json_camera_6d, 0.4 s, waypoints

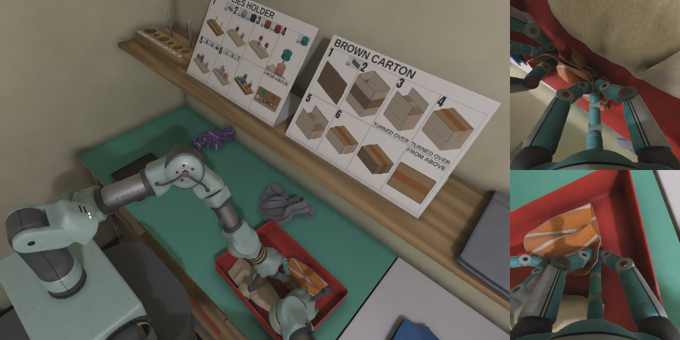R 162 409 1025, 34 21 92, 0 97 -23, 0, tips 0 -10 148, 4 5 148, -6 4 147. L 97 347 1072, 56 60 58, -83 36 43, 0, tips 0 8 148, 3 -7 147, -8 -5 148. Base. Camera 1043, 6 -70 -71
{"right": {"position": [0.162, 0.409, 1.025], "rotation": [0.941, -0.079, -0.330, 0.002, 0.974, -0.228], "gripper": 0.000, "thumb": [0.000, -0.010, 0.148], "index": [0.004, 0.005, 0.148], "middle": [-0.006, 0.004, 0.147]}, "left": {"position": [0.097, 0.347, 1.072], "rotation": [-0.048, 0.715, -0.697, -0.829, 0.361, 0.428], "gripper": 0.000, "thumb": [0.000, 0.008, 0.148], "index": [0.003, -0.007, 0.147], "middle": [-0.008, -0.005, 0.148]}, "base": [0.000, 0.000, 0.000]}

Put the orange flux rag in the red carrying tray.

{"right": {"position": [0.163, 0.406, 1.020], "rotation": [0.941, -0.076, -0.331, -0.002, 0.974, -0.228], "gripper": 0.008, "thumb": [0.000, -0.019, 0.146], "index": [0.015, 0.009, 0.146], "middle": [-0.016, 0.009, 0.146]}, "left": {"position": [0.096, 0.343, 1.069], "rotation": [-0.043, 0.716, -0.697, -0.830, 0.363, 0.424], "gripper": 0.007, "thumb": [0.000, 0.019, 0.147], "index": [0.015, -0.010, 0.146], "middle": [-0.016, -0.009, 0.146]}, "base": [0.000, 0.000, 0.000]}
